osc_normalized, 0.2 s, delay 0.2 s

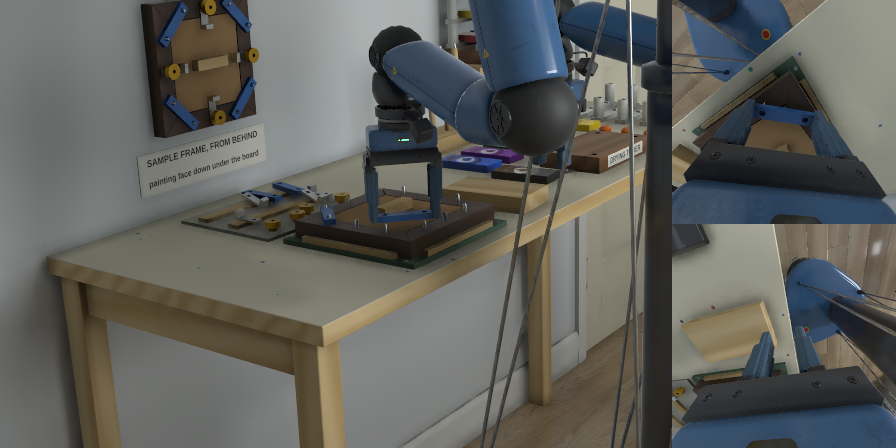R 239 -140 85, 0 0 -100, -99 -17 0, 32. L 254 169 66, 0 0 -100, 58 82 0, 78. Base. Camera -863 1221 500, 74 -61 -28, -65 -76 -6

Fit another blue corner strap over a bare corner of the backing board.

[0.000, 0.000, 0.000, 0.000, 0.000, 0.000, 0.32, 0.000, -0.003, -0.056, 0.000, 0.000, 0.000, -0.44, 0.000, 0.000, 0.000]
